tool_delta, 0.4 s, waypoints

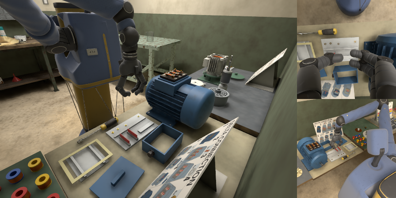R -75 350 639, 0 100 0, 76 0 65, 16, tips 0 -20 159, 15 18 160, -15 18 160. Camera 534, 1 51 86, 100 -2 0

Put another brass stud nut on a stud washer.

R504450637500500485501t500500500i500501500m500500500
